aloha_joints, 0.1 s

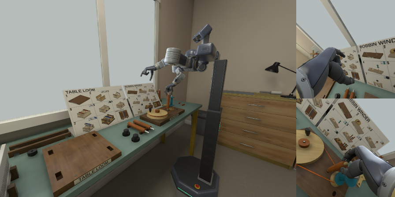R joints -11 88 -111 109 45 -87 118, 329 101 219, 2 1 -100, 98 18 2, 18, tips 15 29 124, 24 63 125, 5 62 125, -10 43 56, -22 42 51. L joints 82 97 -83 131 39 -80 89, 461 341 412, 39 13 -91, -76 -51 -40, 57, tips 15 2 124, 15 -96 125, 6 -44 74, -10 -40 66, -22 -39 60. Torso joints 820. Base. Camera -215 1183 438, 60 -77 -21, -79 -61 0
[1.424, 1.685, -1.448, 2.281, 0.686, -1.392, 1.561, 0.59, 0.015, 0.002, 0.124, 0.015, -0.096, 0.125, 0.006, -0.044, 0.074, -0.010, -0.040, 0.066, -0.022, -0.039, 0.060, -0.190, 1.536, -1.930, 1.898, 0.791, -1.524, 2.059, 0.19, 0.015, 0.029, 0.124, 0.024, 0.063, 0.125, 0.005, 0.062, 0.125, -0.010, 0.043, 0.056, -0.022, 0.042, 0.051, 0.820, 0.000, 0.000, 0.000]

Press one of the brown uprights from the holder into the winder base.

[1.421, 1.685, -1.449, 2.280, 0.686, -1.393, 1.562, 0.59, 0.015, 0.002, 0.125, 0.015, -0.096, 0.125, 0.006, -0.044, 0.074, -0.010, -0.040, 0.066, -0.022, -0.039, 0.060, -0.191, 1.523, -1.941, 1.892, 0.776, -1.519, 2.065, 0.04, 0.017, 0.048, 0.118, 0.022, 0.052, 0.121, 0.005, 0.054, 0.122, -0.010, 0.044, 0.055, -0.021, 0.041, 0.051, 0.820, 0.000, 0.000, 0.000]
